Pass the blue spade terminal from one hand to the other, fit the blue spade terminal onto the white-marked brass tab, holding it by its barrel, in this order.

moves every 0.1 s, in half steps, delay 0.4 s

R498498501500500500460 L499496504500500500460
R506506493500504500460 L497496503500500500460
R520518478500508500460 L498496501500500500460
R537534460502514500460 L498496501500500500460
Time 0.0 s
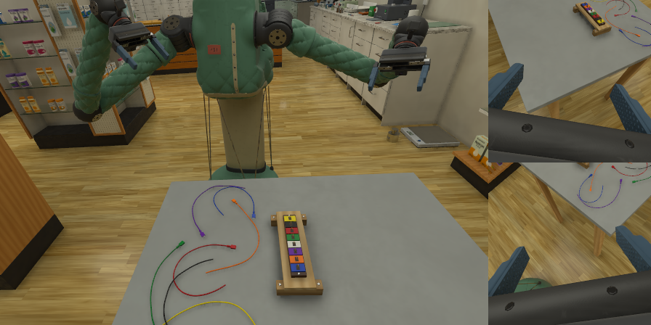C534 R426540456560567457441501419110e320596521 L600563426455554428421513559110e659596569

R549544444504520501464 L500496502500500500478
R555550436503522503500
R555552436501522502500
R555552436501524502500
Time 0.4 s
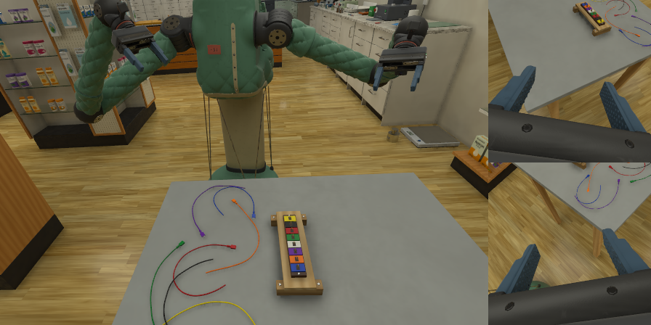C534 R431544451557568454436501423062e323597518 L600563426455554429421513559063e659596569

R555550437502524500500e564526460
R555550437502522500500e567526461 L497496503
R555552437501522502500e567524461
R555552436501524502500 L486496497496504499500
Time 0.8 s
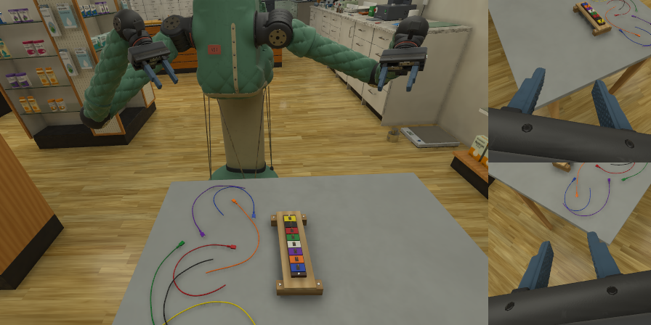C534 R443556436548570447424502435044e334601509 L600563425455554429421513559060e659596569

R555552436504524501500 L469496484491512496500
R555552436504524501500 L448498470485518494500
R553550437501524502500 L431500462483524494500
R553550437501522502500 L422500458479528493500
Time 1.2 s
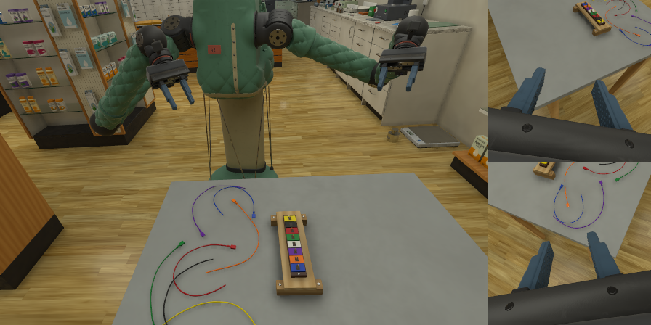C534 R455567422538572441414502448044e347606501 L599563425455553429421513560060e659596568

R555552437501522502500 L419498455477530492500
R555552437501524502500 L420500455477528492500e513448439
R557550438504524501500 L420500455477528492500e514440437
R549544446502520500500e552476466 L429500462481526493500e508446436
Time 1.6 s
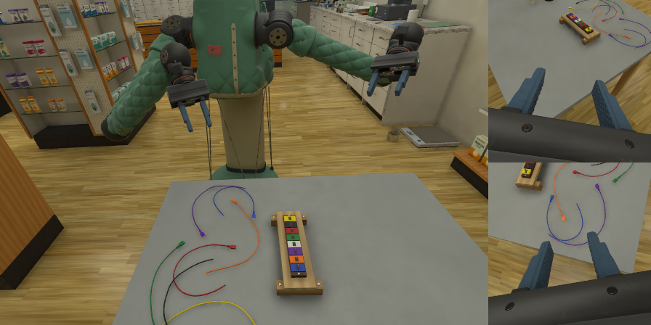C534 R467579407526574438407503463044e361608494 L585563417445547431433525570060e660591560

R540538454502516500500e533466465 L438498468483522494500e510438443
R531528460500514500500e527462468 L449498475485518494500e506446450
R532526465500514500500e531464468 L452498476487518495500
R529526466501514502500e534466471 L454496476486518497500
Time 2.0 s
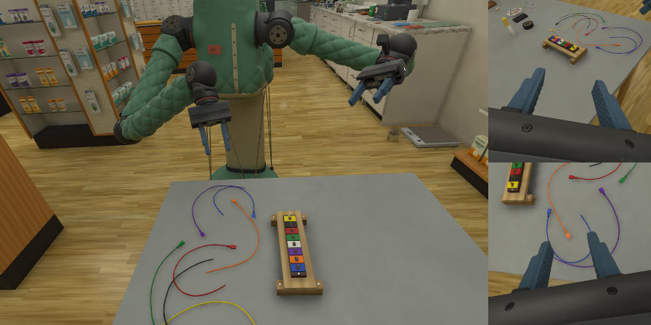C534 R479591394515576437402502479044e375608487 L569565407434540437451540577060e663580547

R531528468502512500500e534466471 L458500477488516497500e471548443
R530524470502512500500e528458470 L458500477489516495500e459574440
R529524466502512500500e531450467 L449500475487518495500e450582430
R532526465502512500500e545460470 L438498468483522494500
